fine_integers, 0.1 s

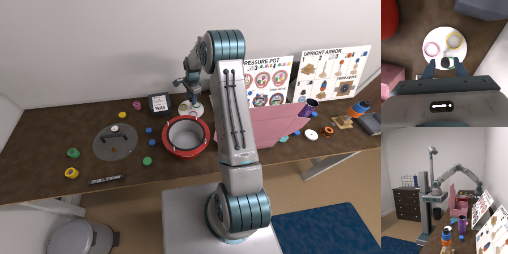R 660 32 88, 0 2 -100, 93 37 1, 46. Base. Head -9 54. Camera 11 140 760, 57 -9 -82, -15 -99 0
65982,3214,8814,-17663,-25905,-246,4605,0,0,0,-1533,9500

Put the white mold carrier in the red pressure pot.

66023,3278,8941,-17660,-25900,-228,605,-1,0,0,-1533,9500
